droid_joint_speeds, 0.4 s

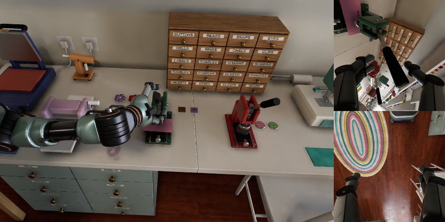R joints 57 0 58 0 -115 -90, 657 -237 322, 0 0 -100, 0 100 0, 126, tips 0 -75 146, 12 74 147, -12 74 147. L joints -5 18 115 -45 -81 -93, 474 499 274, 40 84 -38, -17 47 87, 65, tips 0 42 145, 12 -40 147, -12 -41 146. Torso joints 849. Camera 505 -22 749, -1 71 -71, 100 4 3

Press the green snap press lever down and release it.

[0.00, 0.00, -0.01, 0.00, 0.00, 0.00, 0.00, 0.000, 0.000, 0.000, 0.000, 0.000, 0.000, 0.000, 0.000, 0.000, -0.03, -0.21, -0.05, -0.21, 0.12, -0.09, 0.48, 0.000, 0.000, 0.000, 0.000, 0.000, 0.000, 0.000, 0.000, 0.000, 0.000]
